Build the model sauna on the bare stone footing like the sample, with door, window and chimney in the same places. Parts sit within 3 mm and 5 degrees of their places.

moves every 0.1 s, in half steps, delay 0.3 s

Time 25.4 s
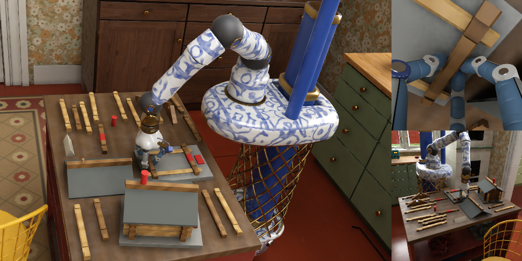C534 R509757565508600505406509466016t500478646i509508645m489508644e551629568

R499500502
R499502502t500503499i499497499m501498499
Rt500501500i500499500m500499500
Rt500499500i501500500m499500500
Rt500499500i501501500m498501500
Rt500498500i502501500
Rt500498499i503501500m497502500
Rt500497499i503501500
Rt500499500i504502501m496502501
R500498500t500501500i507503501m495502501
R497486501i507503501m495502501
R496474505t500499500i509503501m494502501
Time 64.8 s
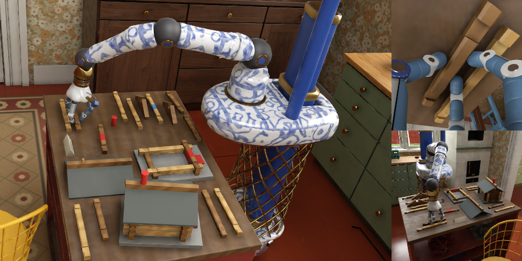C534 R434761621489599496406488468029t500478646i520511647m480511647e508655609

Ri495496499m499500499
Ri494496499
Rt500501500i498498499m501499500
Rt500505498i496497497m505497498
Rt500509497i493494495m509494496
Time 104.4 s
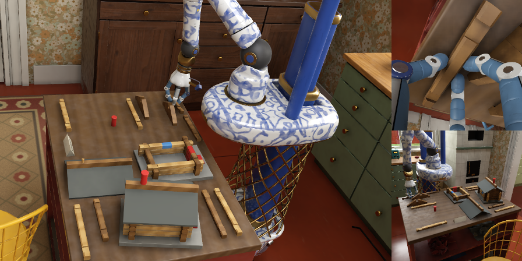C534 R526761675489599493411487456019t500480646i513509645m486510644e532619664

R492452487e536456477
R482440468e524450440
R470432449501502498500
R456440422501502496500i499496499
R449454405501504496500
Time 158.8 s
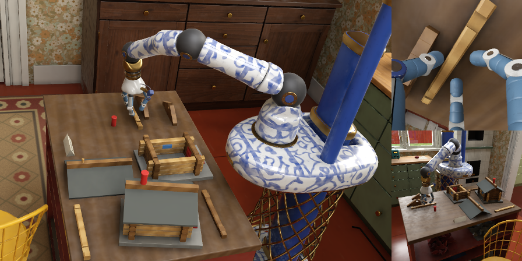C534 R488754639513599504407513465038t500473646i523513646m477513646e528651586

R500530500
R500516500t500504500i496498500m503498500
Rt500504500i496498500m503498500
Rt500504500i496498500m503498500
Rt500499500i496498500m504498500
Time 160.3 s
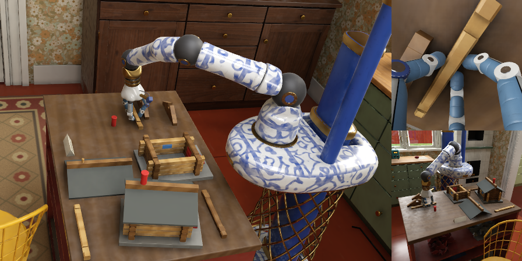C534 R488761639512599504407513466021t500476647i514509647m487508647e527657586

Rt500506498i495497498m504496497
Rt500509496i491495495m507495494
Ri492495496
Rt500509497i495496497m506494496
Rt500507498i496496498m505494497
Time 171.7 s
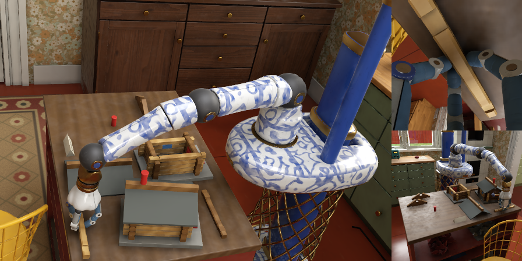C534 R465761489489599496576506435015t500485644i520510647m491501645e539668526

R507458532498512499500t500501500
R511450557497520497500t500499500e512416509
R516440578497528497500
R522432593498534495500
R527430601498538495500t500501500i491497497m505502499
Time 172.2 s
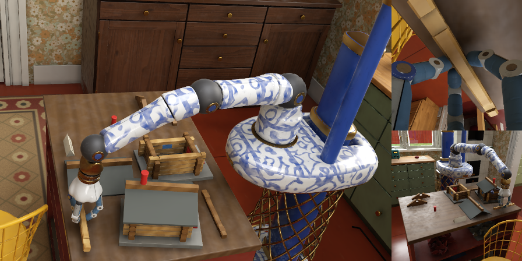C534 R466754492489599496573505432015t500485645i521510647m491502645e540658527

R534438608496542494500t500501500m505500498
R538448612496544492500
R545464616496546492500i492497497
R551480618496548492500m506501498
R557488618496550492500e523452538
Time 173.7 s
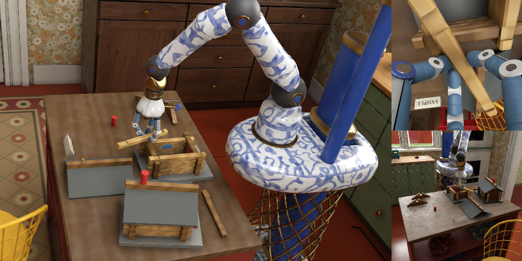C534 R506732572497600494465493407016t500484645i520510647m490502645e557607556

R548522538499522496500
R528528523501512496500
R512528509
R504518501
R502506501500500500500i492497497m505500498
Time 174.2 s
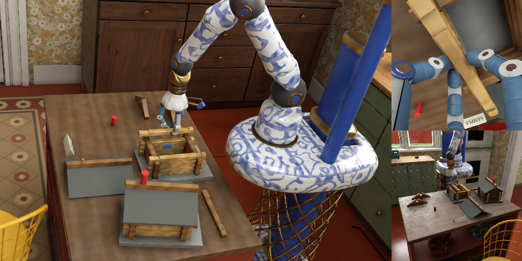C534 R525735588500600493437495422016t500484645i520510647m491502645e559604564

hold
hold
R498502499
R498506499499502497500
R500508500m506501498
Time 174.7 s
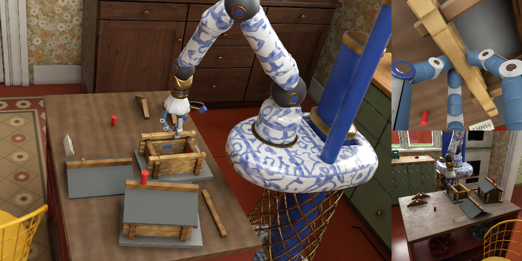C534 R527739589501600494436496424016t500484645i520510647m491502645e556606566

R500506500
R501504498
R500504500
R500504500
R500504500
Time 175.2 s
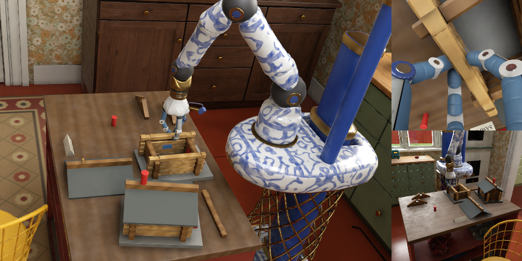C534 R526740589502600493435496424016t500484645i520510647m491502645e555607566

hold
hold
R501500498
R501500498500498500500
R503500499
hold
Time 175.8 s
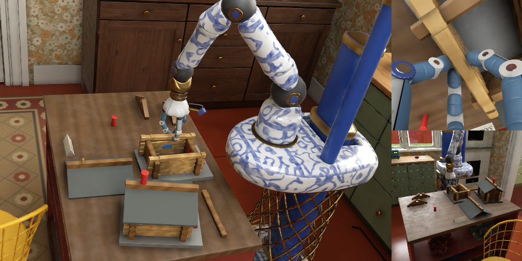C534 R526741589502600493435496424016t500484645i520510647m491502645e554608566

R501500503
R499500504
hold
R497500501m506502498
R498500499
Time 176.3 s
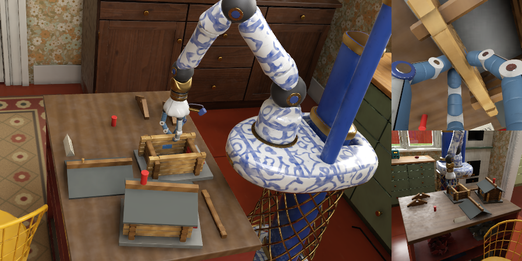C534 R527741589502600493436496424016t500484645i520510647m491502645e555608566

R497500497i492496497
hold
R501500498
R503500499
hold
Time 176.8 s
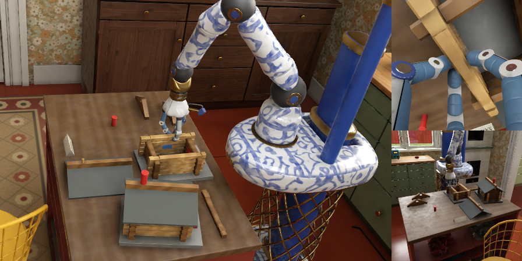C534 R526741589502600493436496424016t500484645i520510647m491502645e554608566

R502498501
hold
R499500502
Ri491497497m505500498
hold
hold
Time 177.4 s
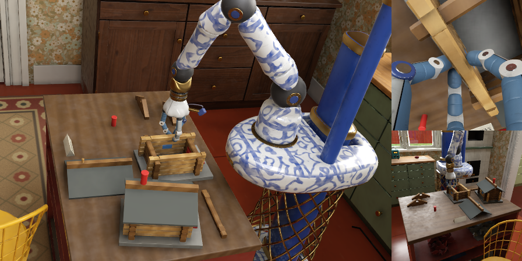C534 R527741588502600493436496424016t500484645i521510647m491502645e554608566

Ri492497497
R499500502500502500500i494498498m504501499
Ri498499499m501500499
Rt500499500i501500500m499500500
Rt500498500i501501500m499501500
Rt500497500i501501500m498501500
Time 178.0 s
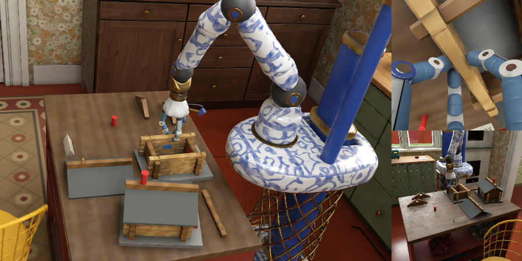C534 R526742589502600493435496424016t500484645i520510647m491502645e554608566

Rt500497500i502501500m498502500
Rt500495500i504502499m494505500
Rt500496501i502502499m491508501
Rt500496501i499501499m492508501
Ri497500500m494506501
R500498500t500498501
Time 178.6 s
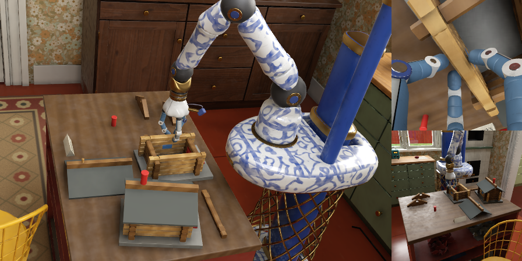C534 R526742589502600493435496424025t500480645i524512647m486505645e554608566

R499486502
R500472506500502500500t500496501i501501500m497502500
R500466523500506500500
R497468544501510496500t500497500
R494486576500516494500m499501500
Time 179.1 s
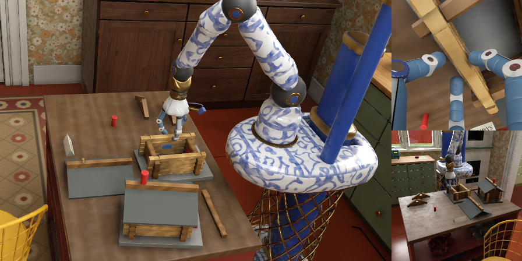C534 R526740589502600493435496424033t500476647i522512647m479512647e555607566

R492506604501524492500e458532534
R492518623503528491500e446548544
R493520627503530491500e446556551
R492520629503530491500
R493522627505530491500
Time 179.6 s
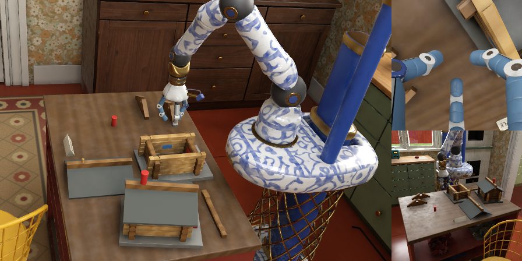C534 R525736607505600493424499435038t500473647i523513647m477513646e553608570

R493524621505528491500
R494526612505526491500
R493524597505522493500
R494522576506518496500e480554544
R497522550504512499500e485542529
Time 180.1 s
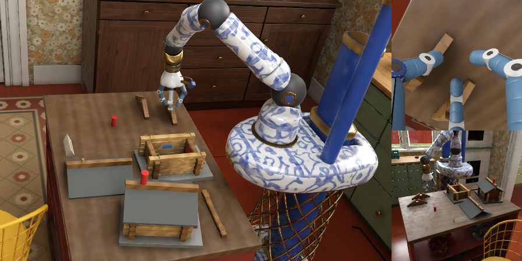C534 R523742639513599494410509457038t500473647i523513647m477513646e541624586

R498522529503508499500
R499514515
hold
hold
R501500498
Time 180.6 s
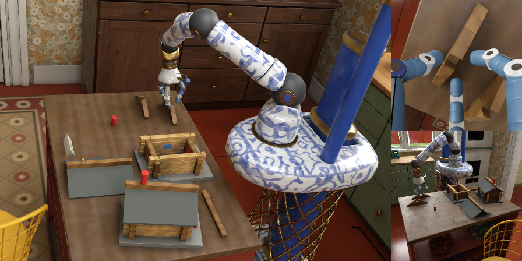C534 R521748655516599494406514468038t500473647i523513647m477513646e536638597

R501504498
R501516498
R500530500
R500538500
R500538500t500503500i497499500m502499500
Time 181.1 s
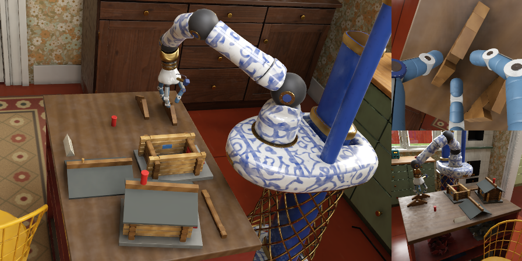C534 R521749655516599495406513468038t500473647i523513647m477513646e535638597

R500532500t500505500i495498500m504498500
R500522500t500505500i495497500
R501512498t500505500i495497500m504498500
Rt500505500i496497500m504498500
R500500500t500501499i498499499m501499499
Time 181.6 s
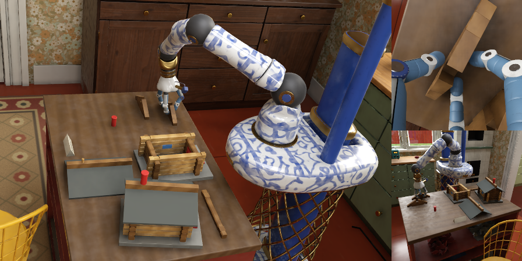C534 R522758655516599495406514468032t500476647i521512647m479512647e534644599

Rt500504498i495497497m505497498
Rt500507497i491494495m508494496
Rt500508497
Rt500508497i494495497
Ri495495497m505496497
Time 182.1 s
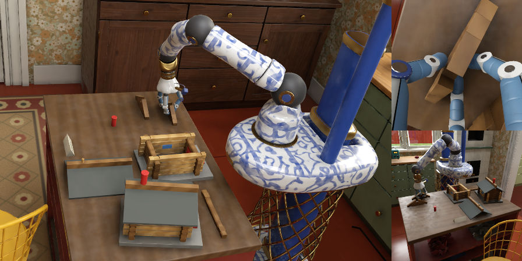C534 R522759654516599495406513468024t500479646i516510646m483511646e534645600

hold
hold
R500486500
R501470498
R504462484
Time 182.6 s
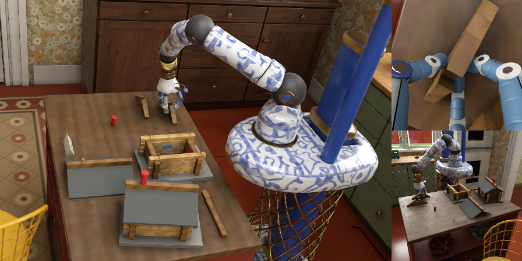C534 R522759654516599495406513468018t500480646i512509644m487510644e534645600

R509460469
R516454444
R521446423500498500500e515434433
R526440403e525426420
R530436394e535422415
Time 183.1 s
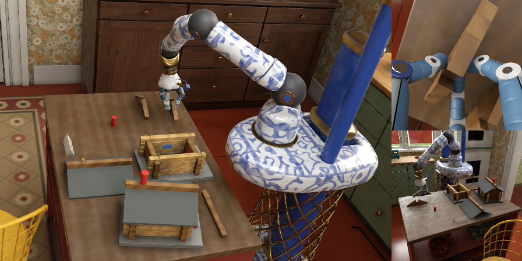C534 R523751650516599495406513468018t500480646i512509644m488510644e535638596

R530434392e548422415
R531436390e555426418
R532444386499498497500e563434421
R533456384e566442424
R533476380e563456431
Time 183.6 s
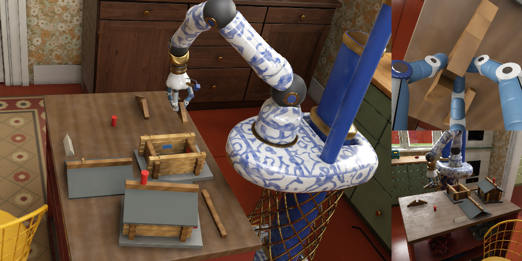C534 R530735625515599496406513467018t500480646i511509644m488510644e543619576

R533492378499498497500e558464438
R533502384e551474448
R528508398e542482455
R522514421e526494469
R517520442e510502478
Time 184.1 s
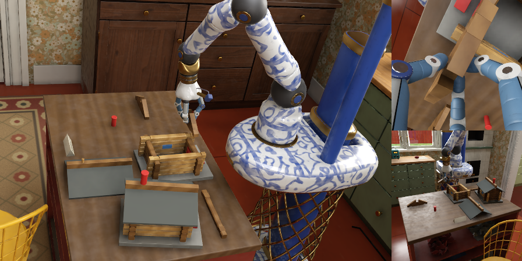C534 R539728594516599496407513466018t500480646i511509644m488509644e560604558

R508526465e491510488
R504528484e480514497
R501518498e483510500
hold
hold
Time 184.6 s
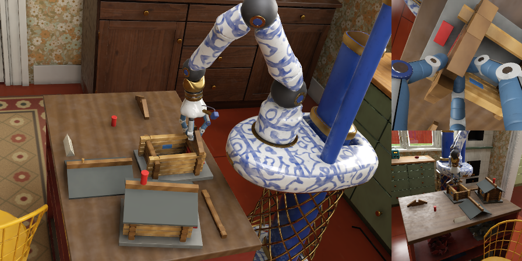C534 R544733578516599496407514466018t500480646i511509644m488510644e566603549

hold
R500502500497500501500
R500506500495500502500
R500506500
R500504500
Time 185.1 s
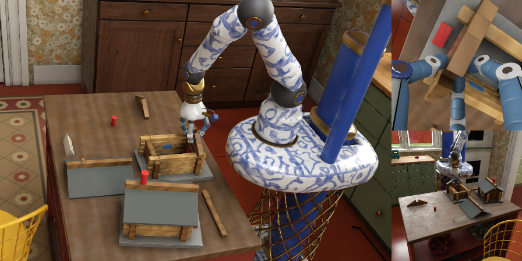C534 R544734578516599496407514466018t500480646i511509644m488510644e564604549

R500504500
R500504500
R500504500
R500504500
hold
